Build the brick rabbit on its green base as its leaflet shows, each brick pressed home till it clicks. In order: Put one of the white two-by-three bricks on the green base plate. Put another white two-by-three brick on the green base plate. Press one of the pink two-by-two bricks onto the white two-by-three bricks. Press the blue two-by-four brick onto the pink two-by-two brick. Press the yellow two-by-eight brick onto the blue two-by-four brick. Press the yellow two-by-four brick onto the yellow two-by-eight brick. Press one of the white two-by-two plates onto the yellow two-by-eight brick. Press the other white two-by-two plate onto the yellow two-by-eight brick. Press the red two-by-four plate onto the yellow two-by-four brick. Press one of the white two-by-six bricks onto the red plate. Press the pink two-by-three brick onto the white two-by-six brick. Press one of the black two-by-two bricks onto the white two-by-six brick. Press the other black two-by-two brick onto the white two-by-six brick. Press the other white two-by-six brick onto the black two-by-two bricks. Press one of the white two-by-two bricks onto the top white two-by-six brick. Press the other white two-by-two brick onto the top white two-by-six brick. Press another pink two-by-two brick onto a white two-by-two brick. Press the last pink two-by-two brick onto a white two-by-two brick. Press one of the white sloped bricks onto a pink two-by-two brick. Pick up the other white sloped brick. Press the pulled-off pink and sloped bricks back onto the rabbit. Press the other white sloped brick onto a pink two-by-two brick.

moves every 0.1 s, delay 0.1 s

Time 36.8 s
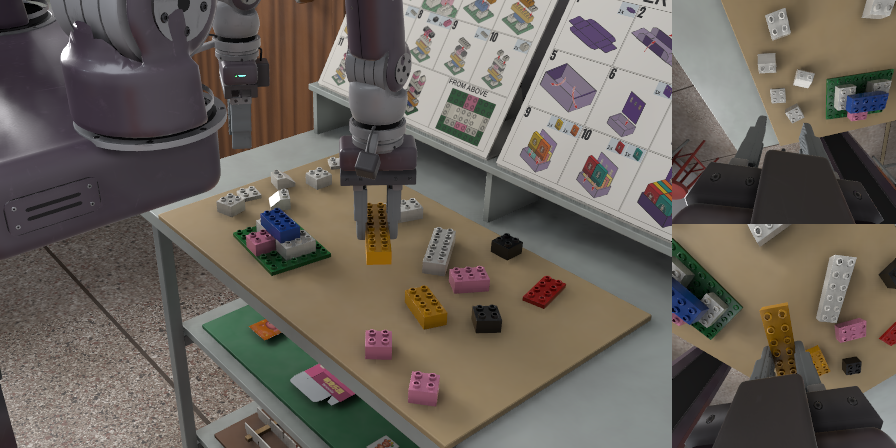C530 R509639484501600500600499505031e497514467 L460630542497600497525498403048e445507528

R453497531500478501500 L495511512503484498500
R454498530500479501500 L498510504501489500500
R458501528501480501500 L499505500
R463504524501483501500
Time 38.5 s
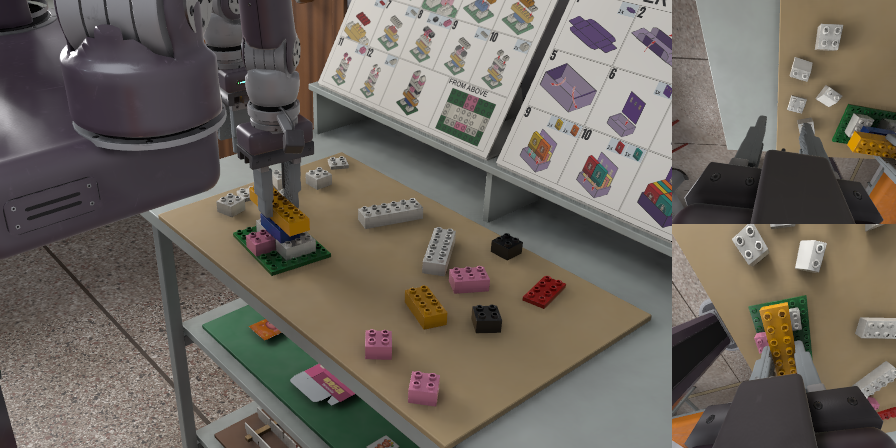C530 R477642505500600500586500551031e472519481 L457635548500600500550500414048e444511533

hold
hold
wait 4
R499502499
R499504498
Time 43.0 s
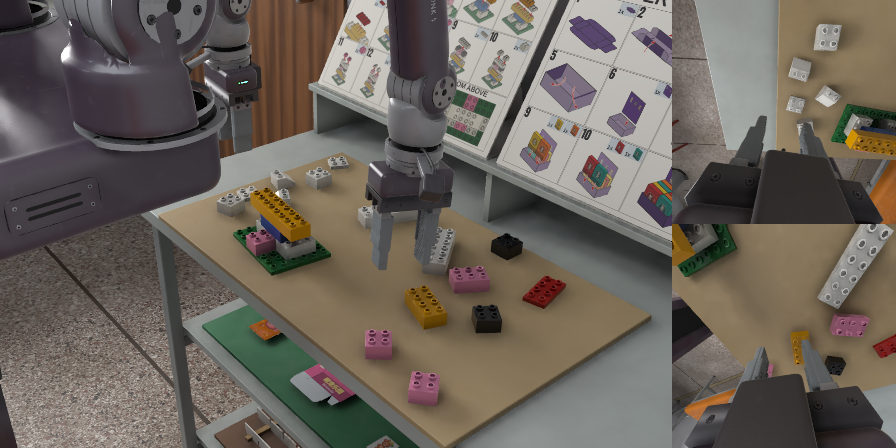C530 R520642467493600495594508533049e510517457 L457635548500600500550500414048e444511533

R512515490
R505509496
hold
hold
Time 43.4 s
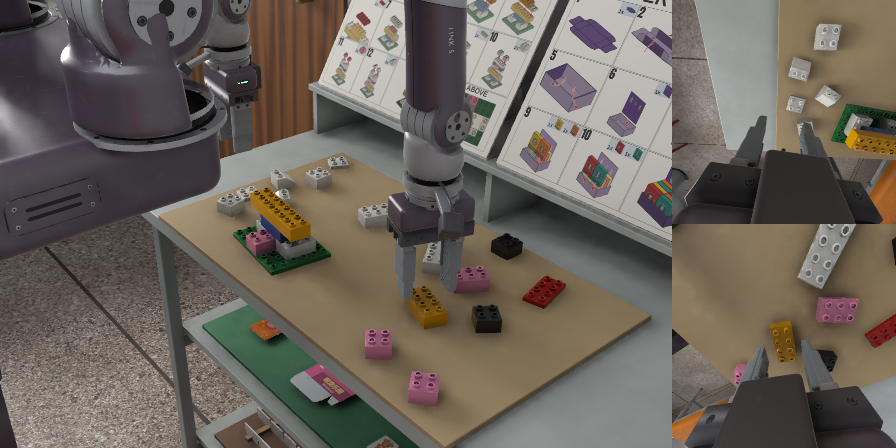C530 R527648462500600500595500531049e515522453 L457635548500600500550500414048e444511533

R500499499501500500500
hold
hold
hold
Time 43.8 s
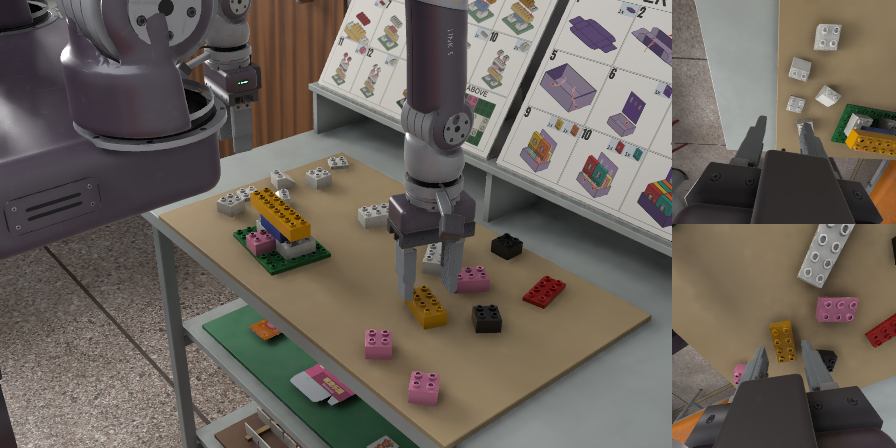C530 R527648462500600500595500531049e515522453 L457635548500600500550500414048e444511533

hold
hold
R498499500
hold
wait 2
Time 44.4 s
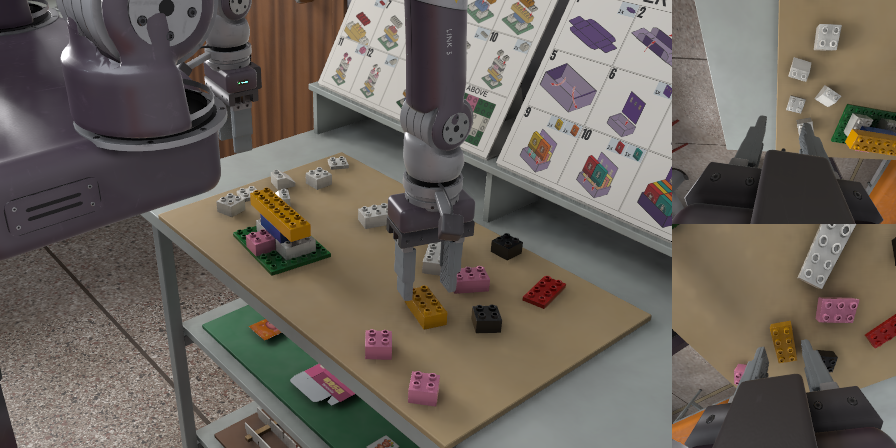C530 R527648462500600500595500531049e515522453 L457635548500600500550500414048e444511533

R499504500
R499509500
R500513500
R500514499
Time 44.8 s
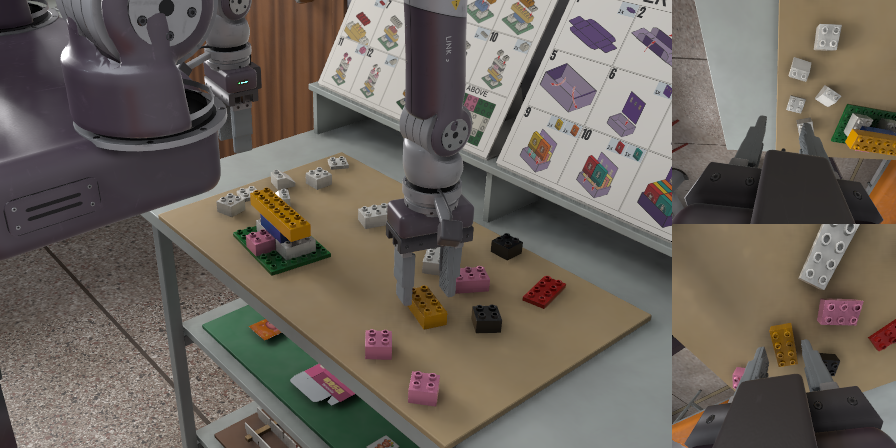C530 R527651463500600500595500531049e515524453 L457635548500600500550500414048e444511533

R500511499
R499506499
R499502500
hold
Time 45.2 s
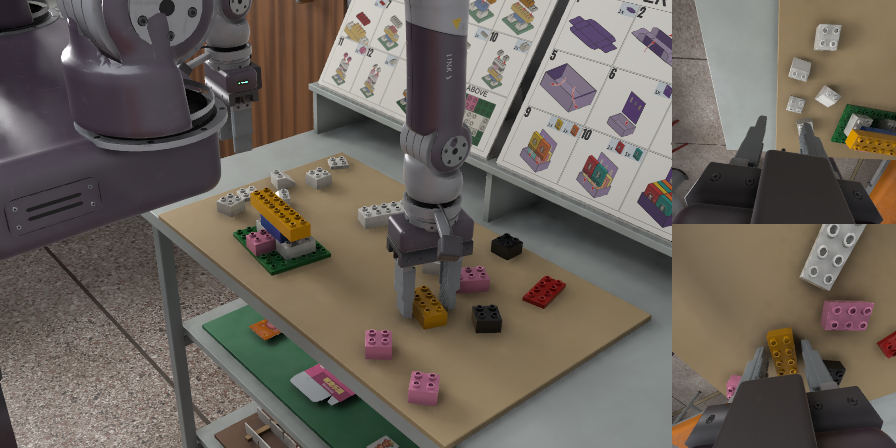C530 R527655463500600500595500531049e516529454 L457635548500600500550500414048e444511533

hold
hold
R499499499500500500460
R499499499500500500460
R500499499500500500463
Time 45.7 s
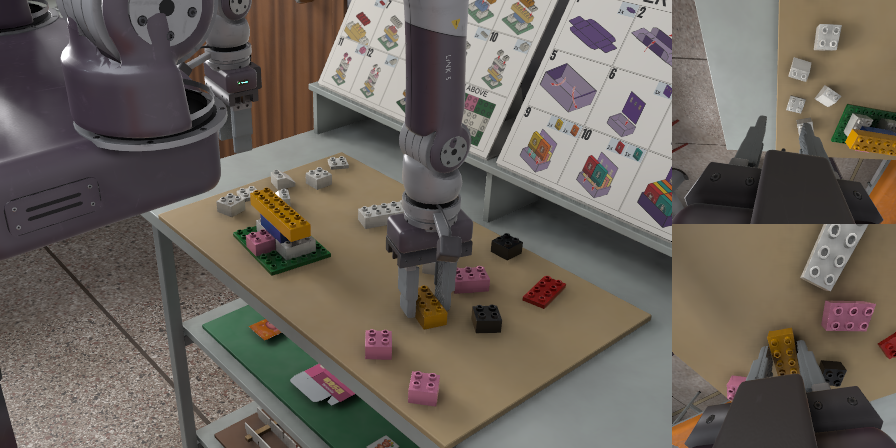C530 R527655463500600500595500531031e516529454 L457635548500600500550500414048e444511533

hold
R499495500
R498487501
R493478504498499502500
R485471508494497507500
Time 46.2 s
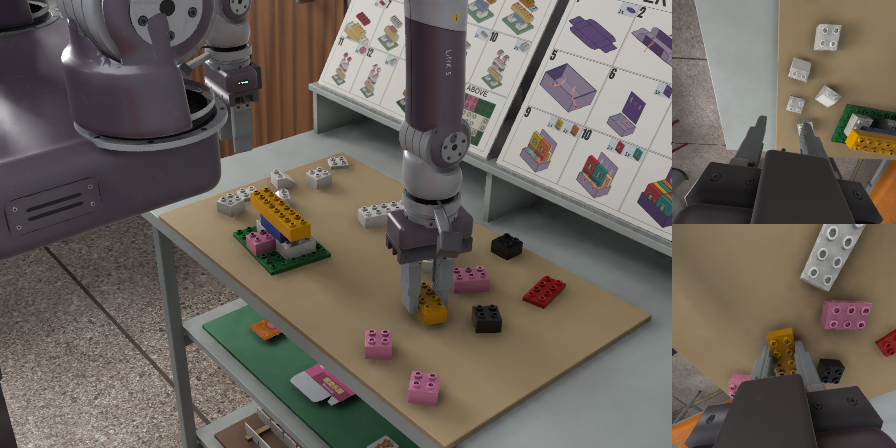C530 R526653463500600500595500531031e515527454 L457635548500600500550500414048e444511533

R478470515493496509500
R471473522494496506500
R466479528497496502500
R464484531499496500500
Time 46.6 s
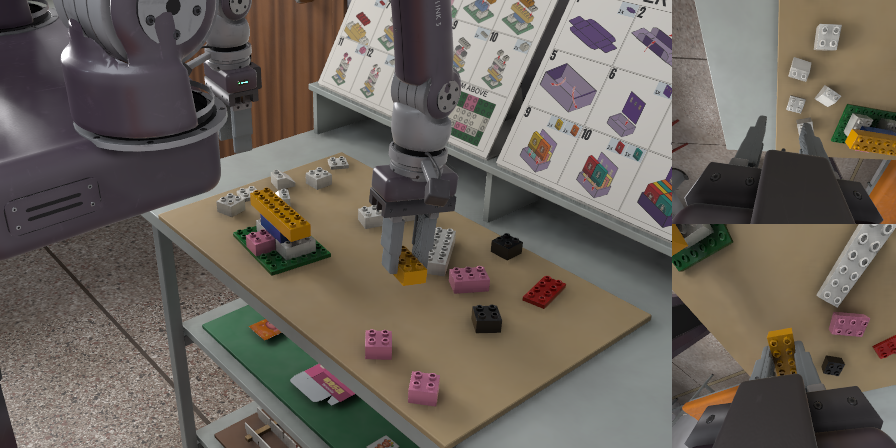C530 R518641469492599492593511536031e508517460 L457635548500600500550500414048e444511533

R463487532501495499500
R463489532502495498500
R463489532503496497500
R464488533505496497500
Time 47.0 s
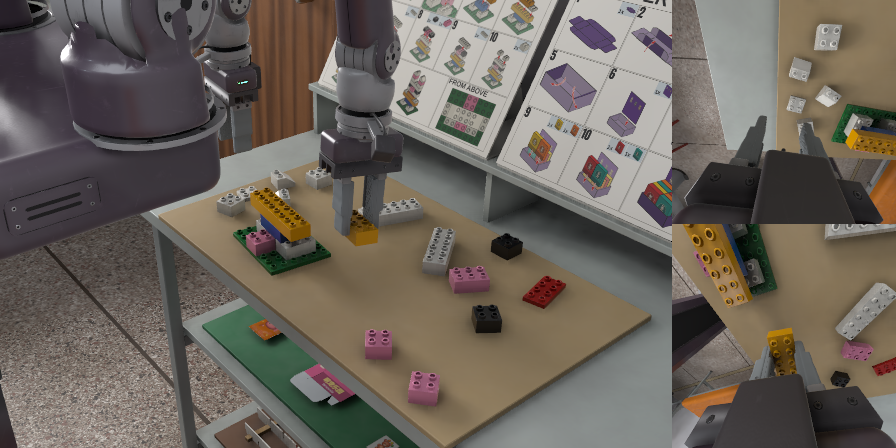C530 R502636482495599491590509542031e494512469 L457635548500600500550500414048e444511533

R464489534506495498500
R463491534506495498500
R466496531505496499500
R470505527503496500500
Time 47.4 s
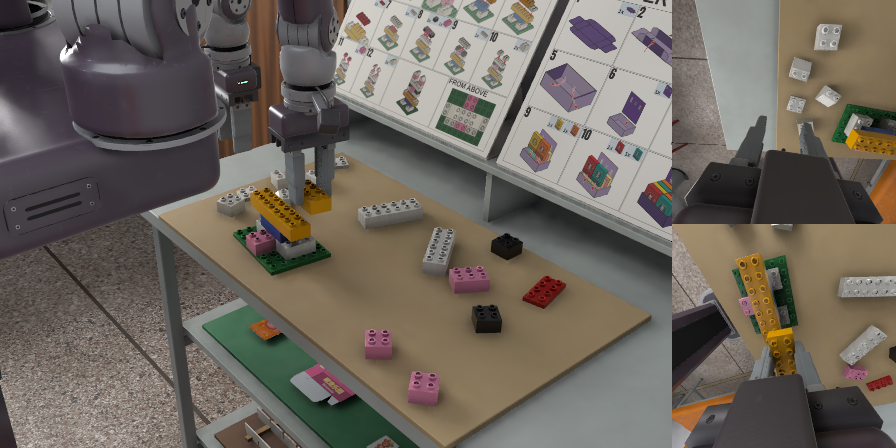C530 R487631496500600497588502548031e479508474 L457635548500600500550500414048e444511533

R478512519
R487515511
R495512504
hold
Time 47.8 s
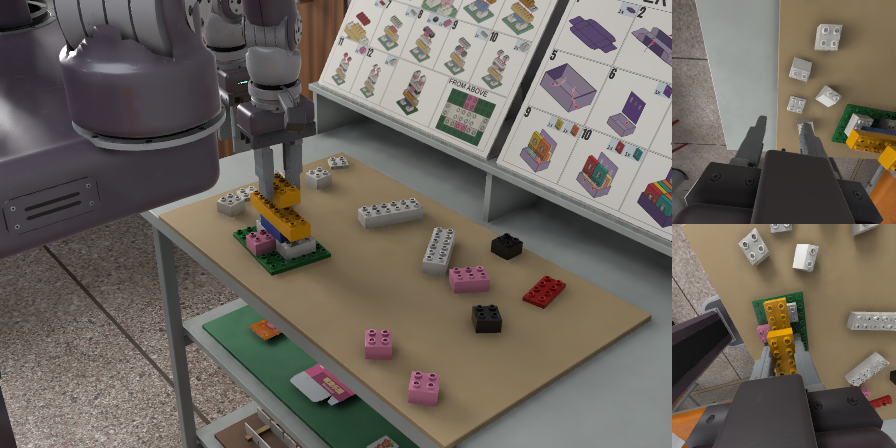C530 R477635505500600499586501551031e472513479 L457635548500600500550500414048e444511533

R499501499501500500500
R499499499
hold
hold
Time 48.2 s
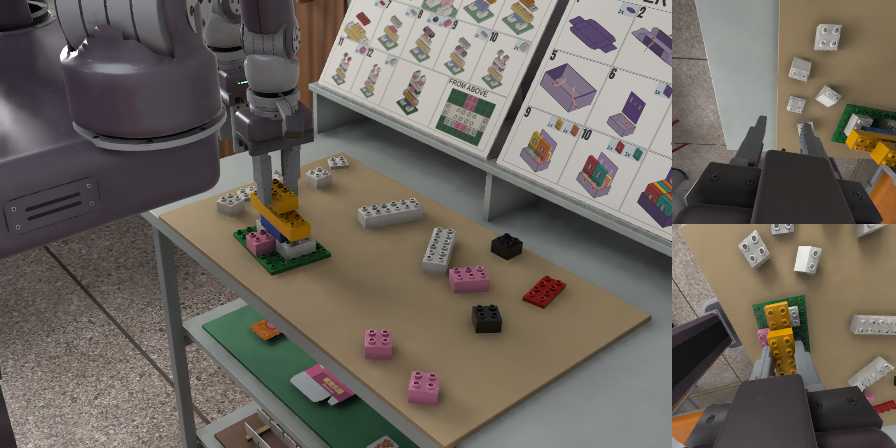C530 R477637505500600500586500551031e472514479 L457635548500600500550500414048e444511533

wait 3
R500499498
hold
R501499498
hold
hold
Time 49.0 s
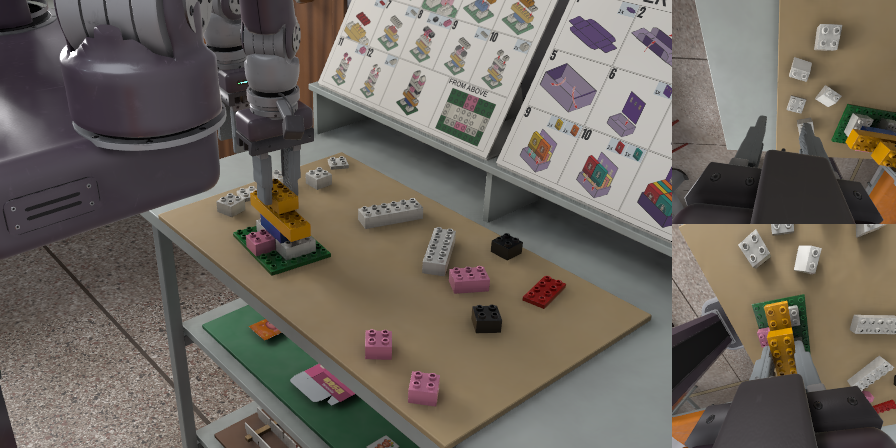C530 R477637505500600500586500551031e472514479 L457635548500600500550500414048e444511533

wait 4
R499502499
R499505498
hold
R500500497
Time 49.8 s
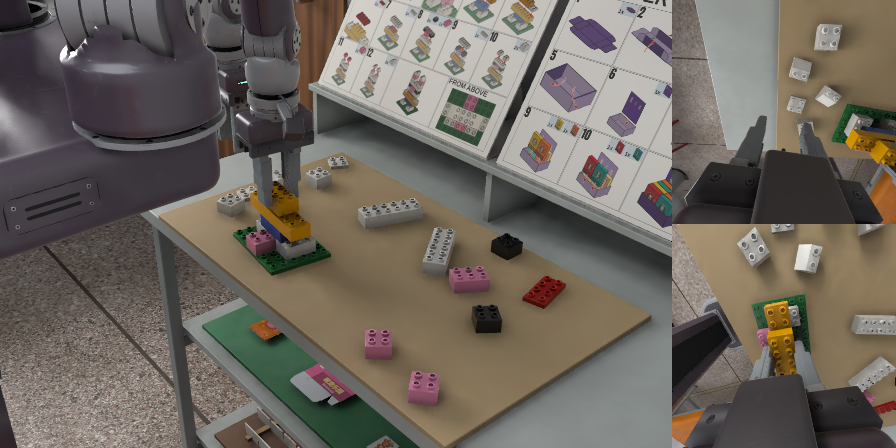C530 R477638505500600500586500551031e472515479 L457635548500600500550500414048e444511533

R501500498
R501500500
R500500501
R499501501
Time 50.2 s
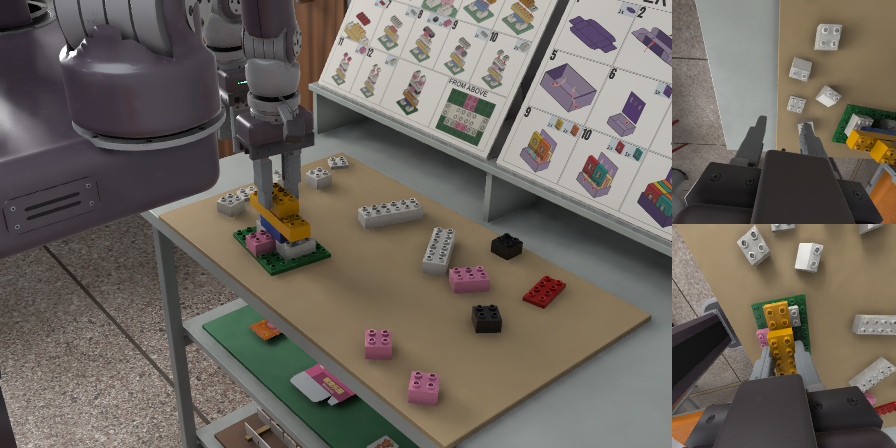C530 R477638505499600500586500551031e472516479 L457635548500600500550500414048e444511533

R499505500
R499510498
R499512498
R499512498
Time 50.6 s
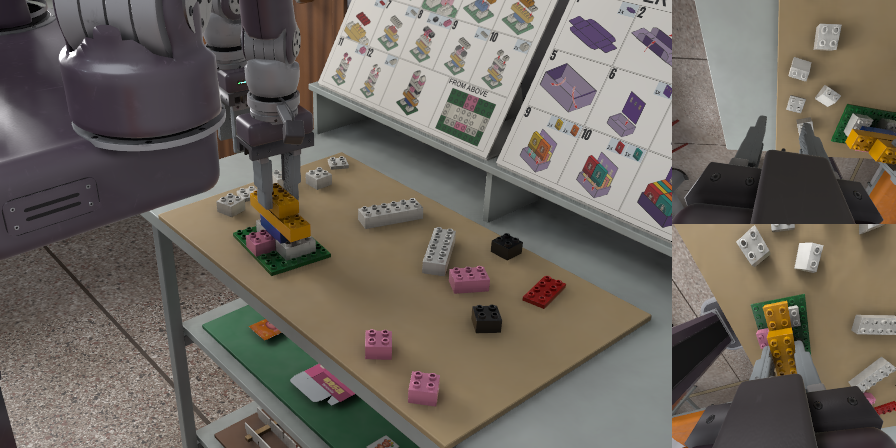C530 R477639505500600501586500551031e472516480 L457635548500600500550500414048e444511533

R499507498
R500502499
R500501499
hold
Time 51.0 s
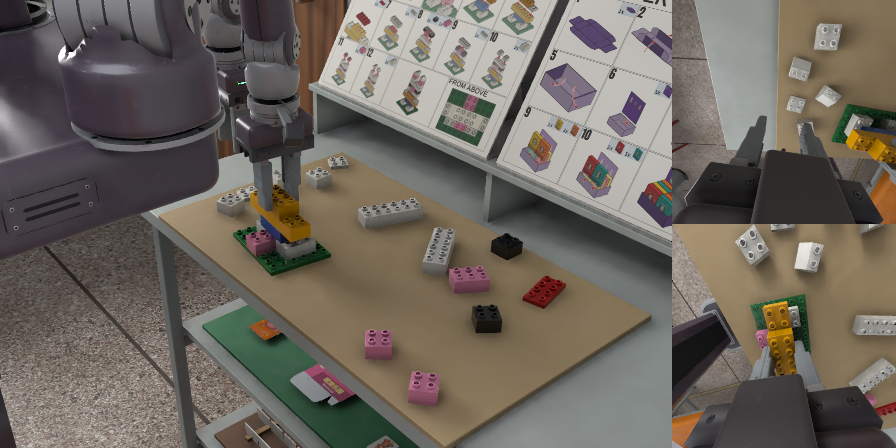C530 R477639505500600501586500551031e472516480 L457635548500600500550500414048e444511533

hold
hold
R499501499500500500518
hold
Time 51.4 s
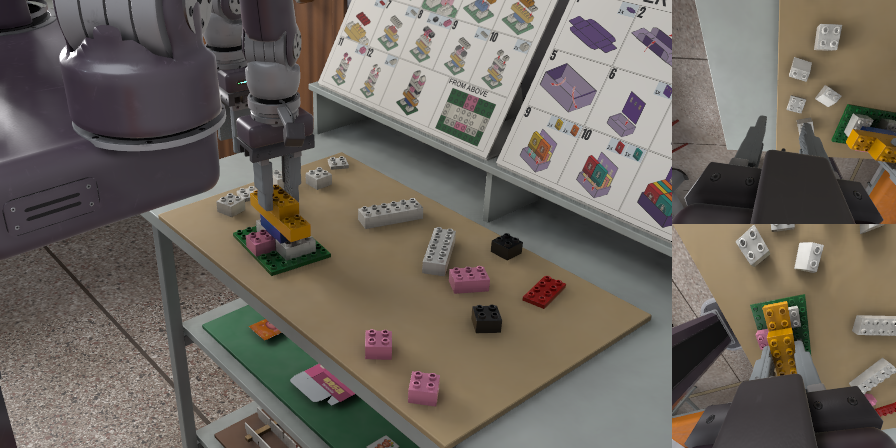C530 R477639505500600500586500551031e472516480 L457635548500600500550500414048e444511533

hold
hold
R500497499 L500500498
R501490498 L504506495501501500500
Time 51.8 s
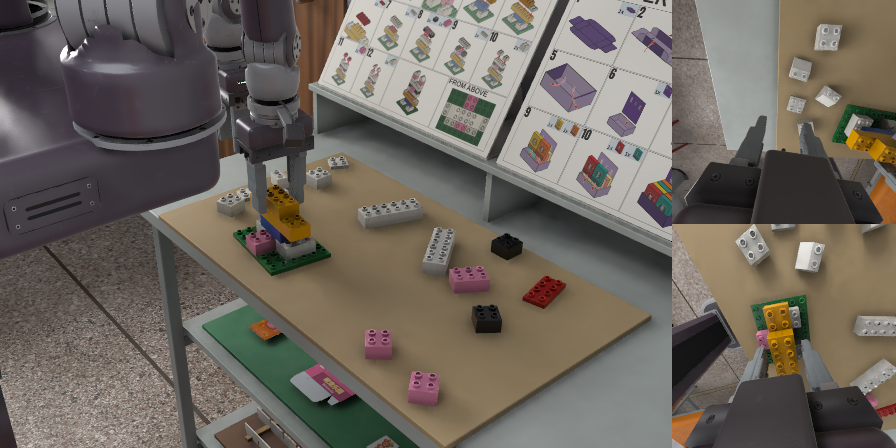C530 R477640505499600500586500551049e472517480 L457635548500600500550500414048e444511533

R505483497500502500500 L509512492501503500500
R515477493500508500500 L512519490500505500500
R526476489500513500500 L512523491500506499500
R537484484500517500500 L508521493
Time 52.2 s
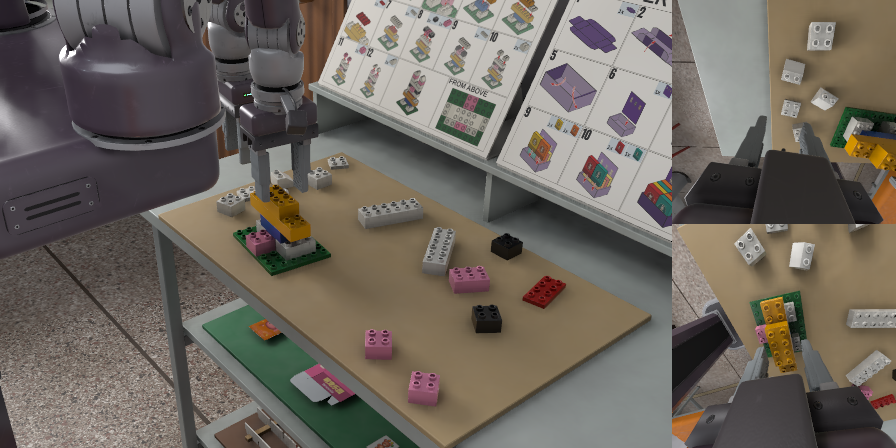C530 R480633504500600501588500547049e474511477 L460640546500600500547500412048e447516532

R545496482500519500500 L504515496
R548504481499519500500 L502508498
R549507480499519499500 L501502499500500500500
R549508480500519499500
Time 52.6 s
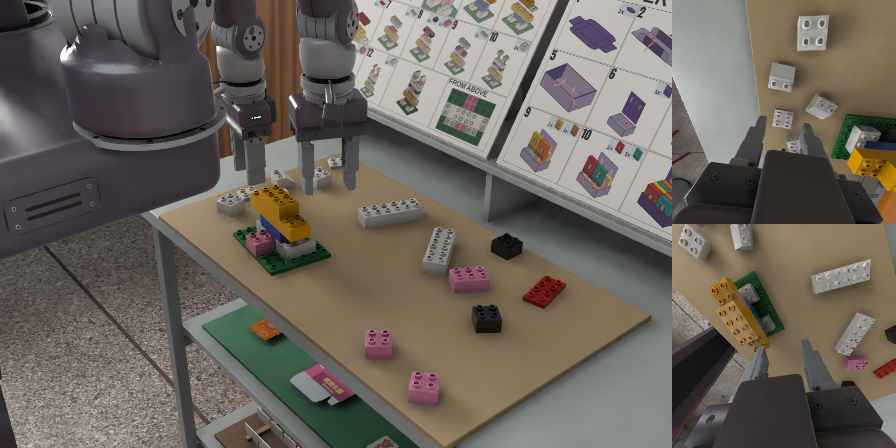C530 R498630498499600501597501522049e486508472 L463648544501600500544500410048e450523532

R549508480500519499500 L499499499
R549508480500519499500
R550509481500519499500
R549509481499520499500
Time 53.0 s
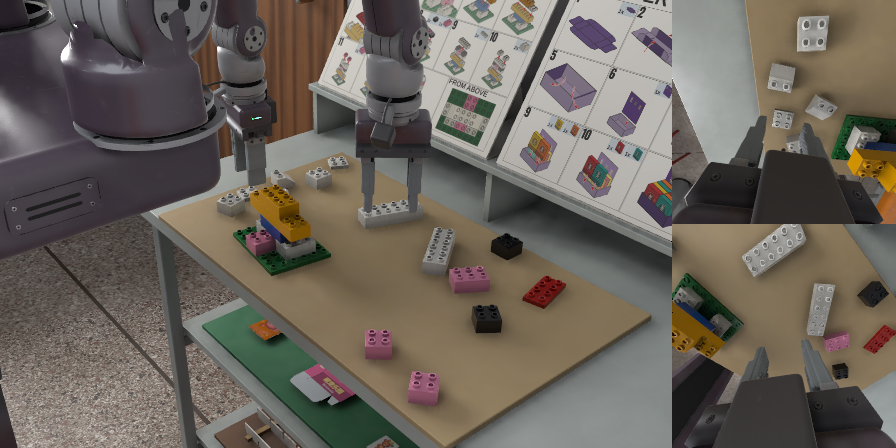C530 R519634490499600501600501495049e501513466 L463648544500600500544500410048e450523532

R549509481499520499500
R549509481500519499500
R550508481500519499500
R549509481500519499500
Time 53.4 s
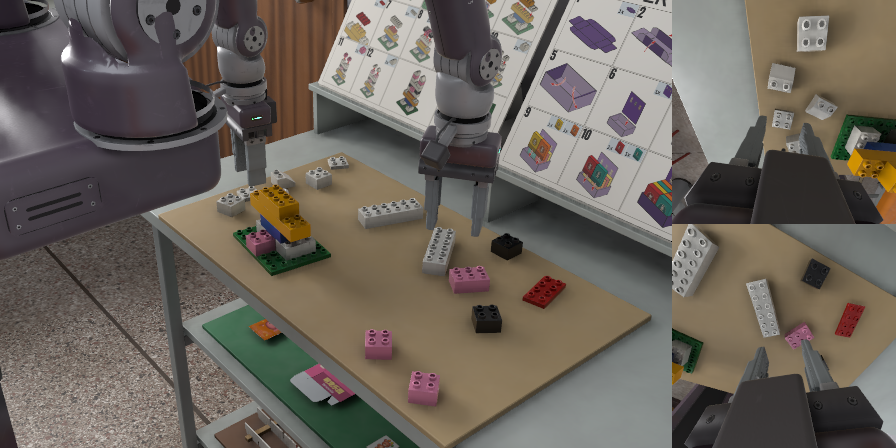C530 R540638482499600500594501467049e513520459 L463648544500600500544500410048e450523532

R548510481500519499500
R543513483500517499500
R536515486500514499500
R524515491500508499500
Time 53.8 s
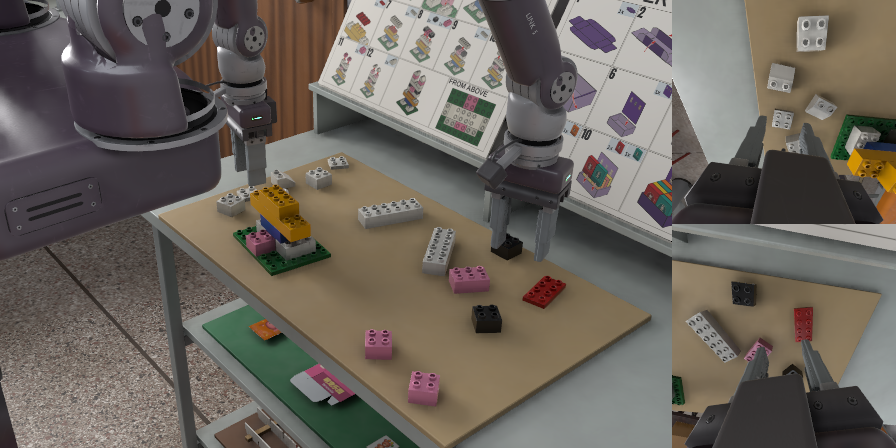C530 R560642475499600500582501443049e523530451 L463648544500600500544500410048e450523532

R513514495
R505509498
hold
hold
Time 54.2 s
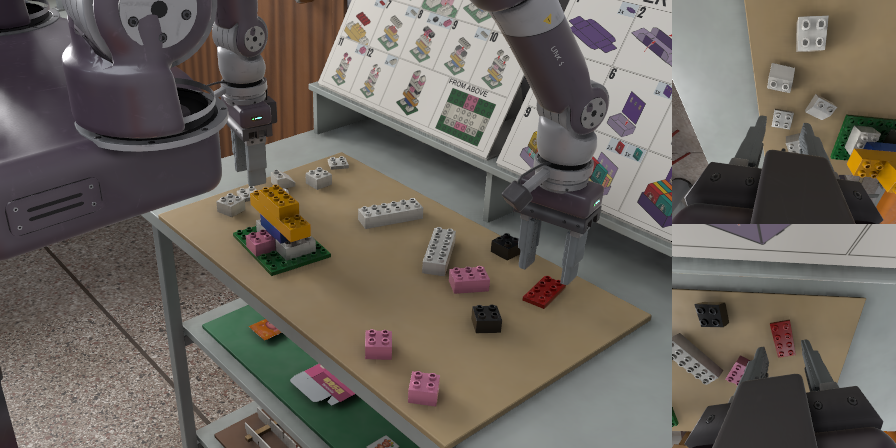C530 R567648472499600500578501437049e526539449 L463648544500600500544500410048e450523532

hold
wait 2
R499499501 L499499500
hold
hold
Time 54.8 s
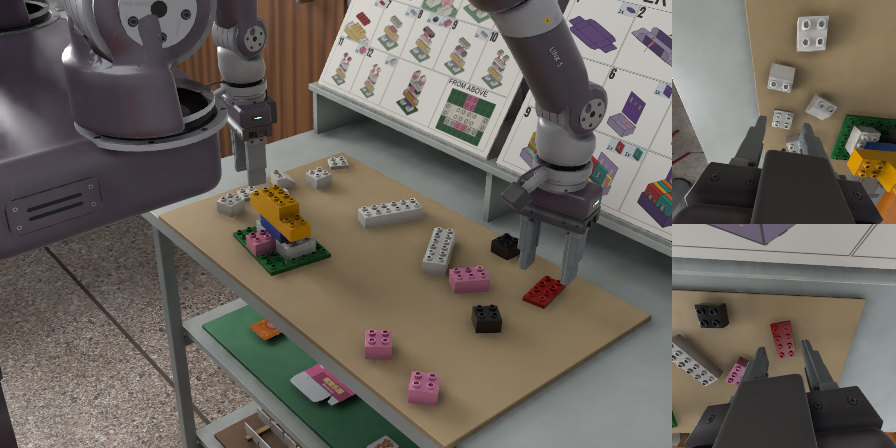C530 R567648473500600500578500438049e526539449 L463648544500600500544500410048e450523532

hold
L499504500
L498509500
L498515500
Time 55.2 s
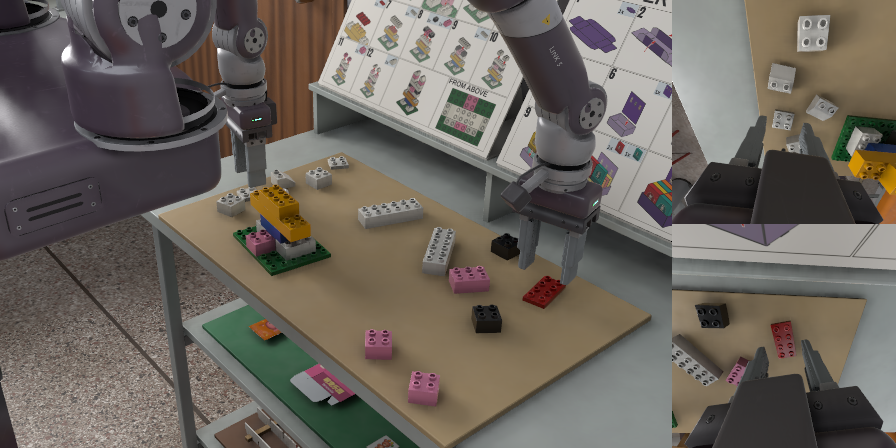C530 R567648473500600500578500438049e526539449 L463649544500600500544500410048e450523532

L499519500
L499515500
L499508500
hold
